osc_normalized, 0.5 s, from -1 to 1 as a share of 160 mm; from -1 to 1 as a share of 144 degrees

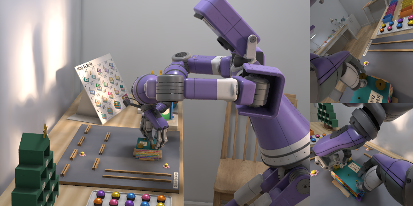R 436 18 77, -10 32 -94, 95 31 0, 14, tips 15 33 124, 23 61 125, 7 61 125, -10 41 66. L 420 112 75, -1 0 -100, 75 -67 0, 16, tips 15 -30 124, 24 -61 125, 6 -61 125, -10 -43 56. Base. Camera 365 1854 763, 4 -96 -28, -100 -5 6

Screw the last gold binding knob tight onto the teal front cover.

[0.000, 0.000, 0.000, 0.000, 0.000, 0.000, 0.67, 0.000, 0.000, 0.000, 0.000, 0.000, 0.000, 0.000, 0.000, 0.000, 0.000, 0.000, 0.000, -0.001, -0.002, -0.004, 0.000, 0.000, 0.284, 0.56, 0.009, 0.063, 0.014, 0.006, -0.039, 0.009, 0.001, -0.041, 0.011, 0.000, 0.000, 0.000, 0.000, 0.000, 0.000]
